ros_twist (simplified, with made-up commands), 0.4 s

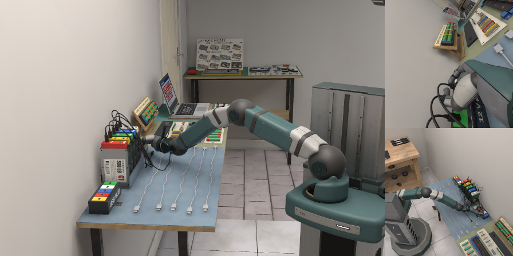R 101 -859 82, 59 -81 9, -75 -58 -31, 6, tips 18 32 107, 18 62 107, 7 43 73. Base. Camera 1325 566 681, -72 -64 -29, -66 75 -2

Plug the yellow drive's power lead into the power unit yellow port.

twist: {linear: {x: -0.009, y: 0.011, z: 0.001}, angular: {x: 0.00, y: 0.00, z: 0.00}}
gripper: {position: 0.009}
thumb: {thumb_x: 0.000, thumb_y: 0.000, thumb_z: 0.000}
index: {index_x: 0.000, index_y: 0.004, index_z: 0.002}
middle: {middle_x: 0.002, middle_y: 0.001, middle_z: 0.003}
cmd_vel: {linear: {x: 0.000, y: 0.000}, angular: {z: 0.000}}
